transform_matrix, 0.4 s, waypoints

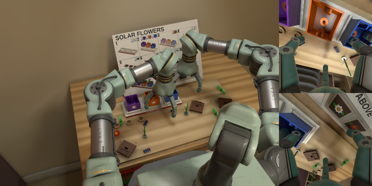R 586 -237 66, 0 0 -100, 18 -98 0, 123, tips 0 -69 147, 60 34 147, -60 35 147. L 497 -91 70, -3 3 -100, 76 -65 -4, 123, tips 0 69 147, 60 -34 147, -60 -34 147. Base. Camera -115 177 847, 66 -18 -73, -29 -96 -3
right matrix: 0.984 0.181 -0.003 0.586 0.181 -0.984 -0.002 -0.237 -0.003 0.001 -1.000 0.066; gripper: 0.123; thumb: 0.000 -0.069 0.147; index: 0.060 0.034 0.147; middle: -0.060 0.035 0.147
left matrix: 0.651 0.758 -0.032 0.497 0.759 -0.650 0.028 -0.091 0.001 -0.042 -0.999 0.070; gripper: 0.123; thumb: 0.000 0.069 0.147; index: 0.060 -0.034 0.147; middle: -0.060 -0.034 0.147
base: 0.000 0.000 0.000

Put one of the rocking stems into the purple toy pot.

right matrix: 0.983 0.182 -0.003 0.585 0.182 -0.983 -0.002 -0.236 -0.004 0.001 -1.000 0.098; index: 0.060 0.035 0.147; middle: -0.060 0.035 0.146
left matrix: 0.651 0.758 -0.033 0.497 0.759 -0.650 0.028 -0.092 0.000 -0.043 -0.999 0.101; thumb: 0.000 0.070 0.147; index: 0.060 -0.035 0.147; middle: -0.060 -0.035 0.147
